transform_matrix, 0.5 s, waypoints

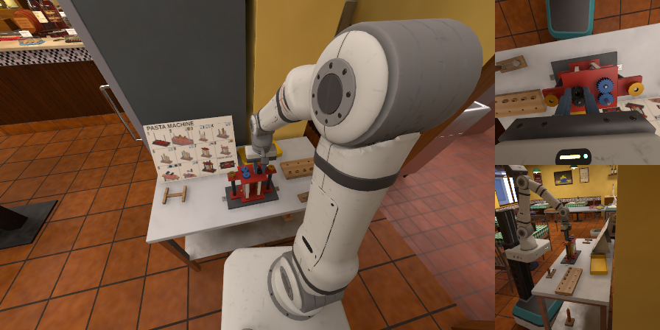R 438 80 197, 0 0 -100, -11 99 0, 22. Base. Camera 2 147 721, 66 -3 -75, -4 -100 0
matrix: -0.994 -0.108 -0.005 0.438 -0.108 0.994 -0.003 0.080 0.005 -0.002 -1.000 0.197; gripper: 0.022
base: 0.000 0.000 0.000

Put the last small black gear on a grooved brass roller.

matrix: -0.994 -0.109 -0.004 0.438 -0.109 0.994 -0.003 0.080 0.005 -0.002 -1.000 0.191; gripper: 0.037
base: 0.001 0.000 0.000
